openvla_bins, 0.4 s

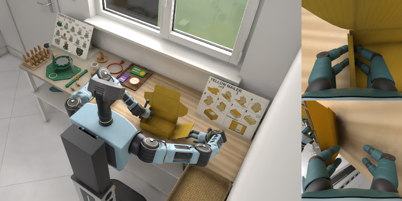R 265 257 1761, -67 18 72, 56 76 33, 54, tips 19 -35 131, 19 35 131, -19 35 131, -19 -35 131. L -19 95 1915, 30 16 94, 86 39 -34, 3, tips 19 7 128, 19 -12 127, -19 -10 127, -19 10 128. Base. Camera 1492, 3 -69 -72

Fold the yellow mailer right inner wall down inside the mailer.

105 104 122 146 104 151 124 128 128 128 128 128 128 128 128 128 128 128 128 128 128 128 128 128 128 0 128 128 128 128 128 128 128 128 128 128 128 128 128 128 128
